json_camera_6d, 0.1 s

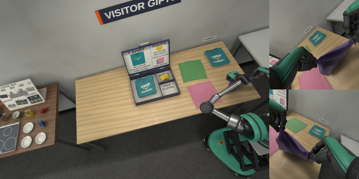R 1011 -110 1317, -18 52 83, -31 -84 45, 1, tips 14 37 125, 20 53 126, 4 53 126, -13 48 122, -27 49 109. L 834 -81 1317, 18 45 88, 1 89 -45, 0, tips 12 -43 125, 22 -54 127, 5 -54 128, -13 -47 122, -28 -49 109. Base. Camera 2270, -16 -46 -87
{"right": {"position": [1.011, -0.110, 1.317], "rotation": [-0.932, 0.179, -0.316, -0.313, -0.836, 0.451], "gripper": 0.001, "thumb": [0.014, 0.037, 0.125], "index": [0.020, 0.053, 0.126], "middle": [0.004, 0.053, 0.126], "ring": [-0.013, 0.048, 0.122], "little": [-0.027, 0.049, 0.109]}, "left": {"position": [0.834, -0.081, 1.317], "rotation": [0.983, -0.095, -0.158, 0.013, 0.890, -0.455], "gripper": 0.000, "thumb": [0.012, -0.043, 0.125], "index": [0.022, -0.054, 0.127], "middle": [0.005, -0.054, 0.128], "ring": [-0.013, -0.047, 0.122], "little": [-0.028, -0.049, 0.109]}, "base": [0.000, 0.000, 0.000]}

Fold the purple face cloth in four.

{"right": {"position": [1.017, -0.128, 1.293], "rotation": [-0.931, 0.144, -0.337, -0.295, -0.840, 0.456], "gripper": 0.000, "thumb": [0.019, 0.072, 0.108], "index": [0.020, 0.033, 0.117], "middle": [0.005, 0.043, 0.120], "ring": [-0.013, 0.047, 0.122], "little": [-0.027, 0.050, 0.109]}, "left": {"position": [0.835, -0.088, 1.295], "rotation": [0.984, -0.115, -0.140, 0.037, 0.885, -0.463], "gripper": 0.000, "thumb": [0.019, -0.078, 0.108], "index": [0.019, -0.031, 0.117], "middle": [0.005, -0.041, 0.121], "ring": [-0.013, -0.047, 0.122], "little": [-0.028, -0.049, 0.109]}, "base": [0.000, 0.000, 0.000]}
